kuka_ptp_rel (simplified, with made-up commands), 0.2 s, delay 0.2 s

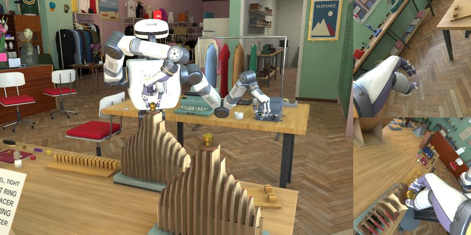R joints 124 -1 -124 62 123 -115 158, 556 -76 363, 0 0 -100, -36 -93 0, 25, tips 15 29 126, 22 70 128, 3 67 128, -10 41 66, -22 39 60. L joints -25 37 66 132 53 -100 11, 284 546 207, 0 0 -100, -88 -47 0, 23, tips 15 -28 124, 23 -66 126, 6 -66 125, -10 -40 66, -22 -39 60. Torso joints 674. Base. Camera 1807 -250 637, -94 20 -26, 21 98 -1

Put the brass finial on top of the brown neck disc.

R: PTP_REL {A1 0.03, A2 0.15, A3 0.00, A4 0.19, A5 -0.04, A6 0.04, A7 0.02}
R: GRIP(44.2)
R: SET_thumb({thumb_x 0.0, thumb_y -0.7, thumb_z -0.7})
R: SET_index({index_x 1.2, index_y -2.0, index_z -1.0})
R: SET_middle({middle_x 2.0, middle_y -1.6, middle_z -1.9})
L: GRIP(22.9)
